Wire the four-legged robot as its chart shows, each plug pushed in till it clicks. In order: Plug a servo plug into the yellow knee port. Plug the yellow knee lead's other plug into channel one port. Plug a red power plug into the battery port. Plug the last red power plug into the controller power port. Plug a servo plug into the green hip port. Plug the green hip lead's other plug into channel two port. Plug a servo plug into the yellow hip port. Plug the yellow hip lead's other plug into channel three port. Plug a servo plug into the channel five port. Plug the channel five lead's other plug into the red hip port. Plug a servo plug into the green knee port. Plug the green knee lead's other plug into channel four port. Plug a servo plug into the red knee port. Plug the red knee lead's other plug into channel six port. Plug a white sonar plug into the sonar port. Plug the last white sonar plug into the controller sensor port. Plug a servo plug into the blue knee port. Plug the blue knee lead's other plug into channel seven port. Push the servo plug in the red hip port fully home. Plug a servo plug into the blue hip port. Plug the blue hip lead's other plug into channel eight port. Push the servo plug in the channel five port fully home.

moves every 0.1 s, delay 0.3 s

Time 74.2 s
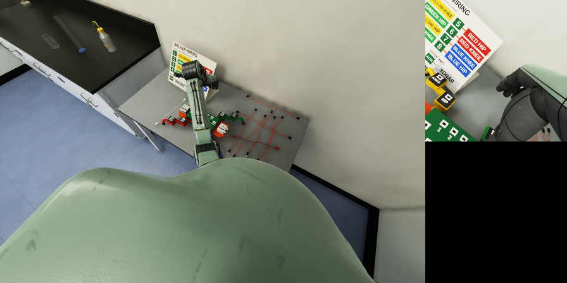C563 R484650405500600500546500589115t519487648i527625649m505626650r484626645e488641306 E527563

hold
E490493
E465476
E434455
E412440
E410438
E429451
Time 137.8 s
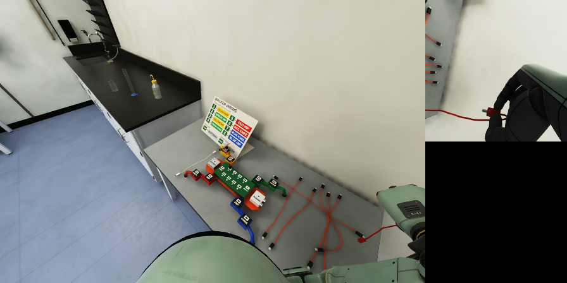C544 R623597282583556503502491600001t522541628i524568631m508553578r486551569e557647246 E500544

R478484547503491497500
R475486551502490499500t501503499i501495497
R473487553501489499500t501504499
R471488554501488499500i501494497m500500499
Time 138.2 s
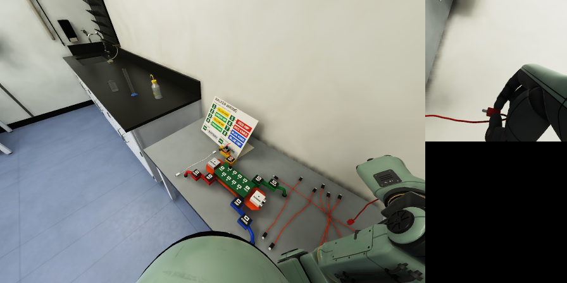C544 R615588300585551515491486599001t522541628i524568631m508553578r486551569e560644256 E500544

R469490553501488500500t501503499i501496498
R467490551501488500500t501504499i501495498
R464490549501488500500t501505498i501494497r500500499
R462491548500487500500t501506498r500501499
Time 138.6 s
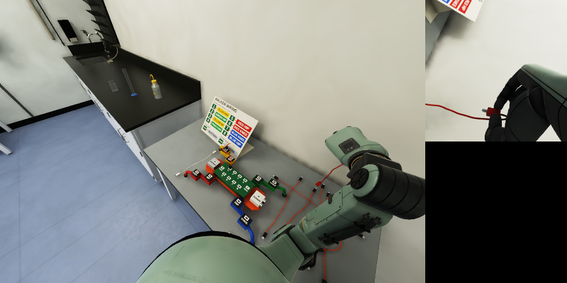C544 R603583325582549529475485596001t522541629i524568631m508553577r486551569e558640272 E500544

R459493546500487500500i501493496m500501499
R458494545500487500500t501508497
R456494543499487500500i502492495
R454495541499487500500
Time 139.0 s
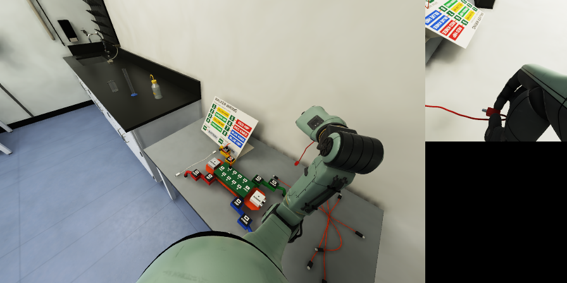C544 R587579348575550543458485590001t523541629i524568631m508553577r486552568e553636288 E500544

R452496539498486500500t500507497i501493496
R451496538498486500500i501492496
R450497536498486500500t501508497
R448498534497486500500i502492495
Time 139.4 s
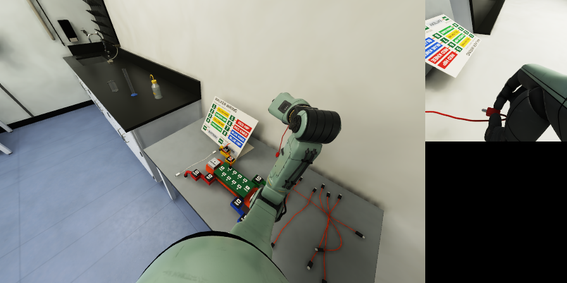C544 R567576367566551556442487580001t523541629i525568631m508554576r486552568e544633302 E500544

R446499532498486500500
R445500530499486500500
R445501527500487500500
R444502525500487500500
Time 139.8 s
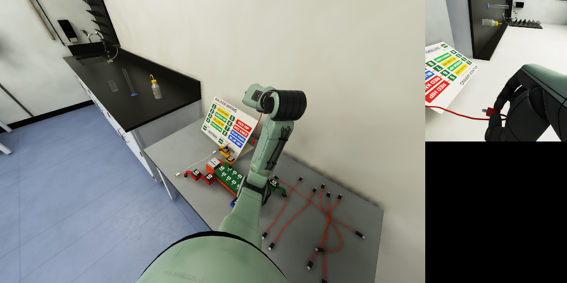C544 R543575384553553566427490567001t523541629i525568631m508554576r486552568e533628313 E500544

R443503523501487499500
R443505521501487499500
R442508519501487500500
R442509518501487500500
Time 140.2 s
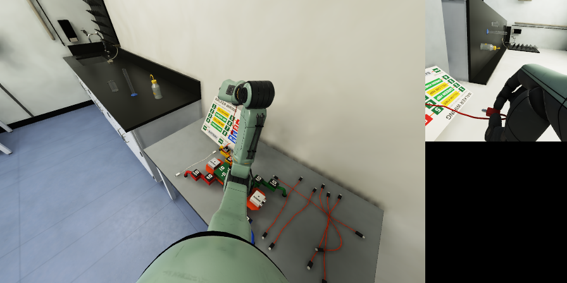C544 R518576397540554574415492552001t523541629i525568631m508554576r486552568e519627320 E500544

R443513516501488500500
R444517515501489500500
R444521514501489500500
R446525513501489500500
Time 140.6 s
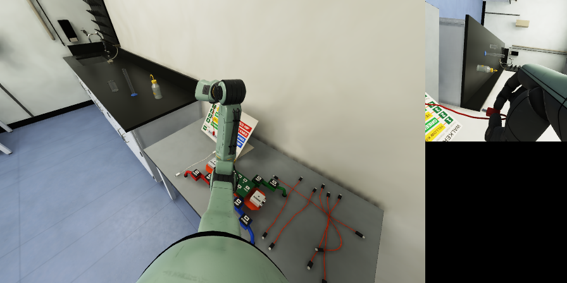C544 R492579406526553581406492535001t523541629i525568631m508554576r486552568e505628322 E500544

R449531511501490500500
R452535510501490500500
R458540508501491499500
R465544506501491500500
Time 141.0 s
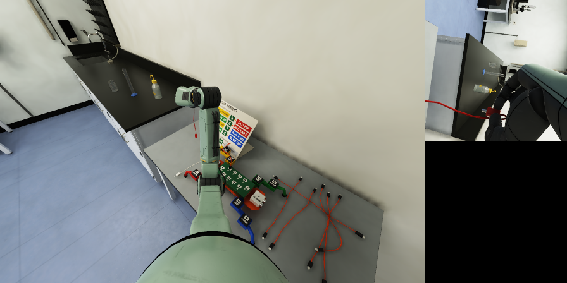C544 R467589412513552584402493519001t523541629i525568631m508554576r486552568e493632320 E500544

R473549504501492500500
R481553501501494500500
R491551498
R500546494
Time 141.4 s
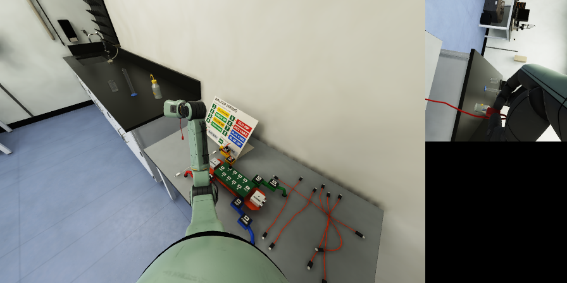C544 R448607416502551586400494506001t523541629i525568631m508554576r486552568e486639313 E500544

R510533491t501507497i501493496
R519520489t500504498i500495497r500500499
R526511486t500503499i500496498r500499500
R532507484m500499501
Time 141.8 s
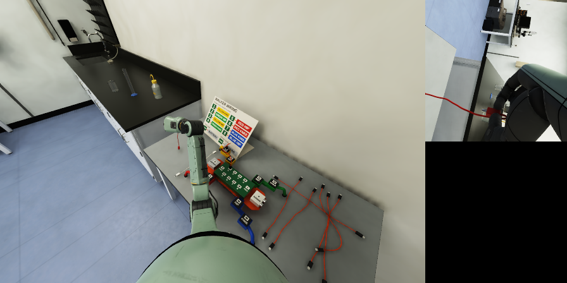C544 R445629414499551586400494502001t523541629i525568631m508554576r486552568e486649302 E500544

R537504482t501504499r500500501
R541503481t501505498i501495497
R544505480t501506498i501494497
R545508479t500507497i501493496m500501499r500500499
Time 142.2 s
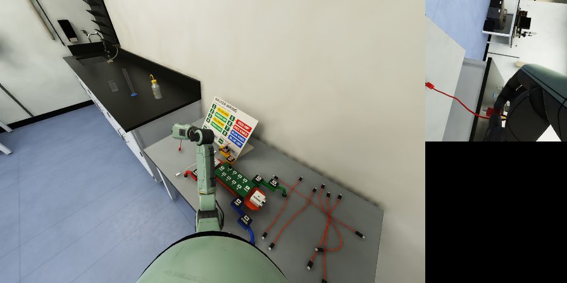C544 R457633408498550586400493502001t523541629i524568631m508554576r487551568e491654294 E500544

R544514479t501508497
R541520479i502492495
R537523480
R533524482
